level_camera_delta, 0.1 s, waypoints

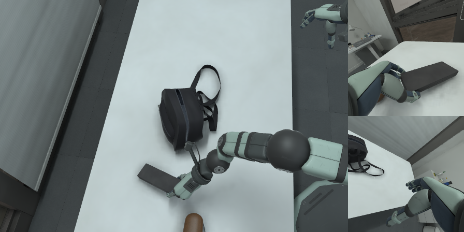R 360 725 636, 0 100 0, -59 0 81, 81, tips 13 -10 103, 18 89 104, 3 90 105, -11 90 102. L -58 1049 306, -40 88 26, 56 1 83, 33, tips 13 -8 105, 12 -70 105, 5 -38 53, -9 -36 47. Camera 1108, -5 88 47, 100 6 0

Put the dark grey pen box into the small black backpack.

R500500500500500500500 L500432509461545462485t500490500i501509500m500500501r500501501
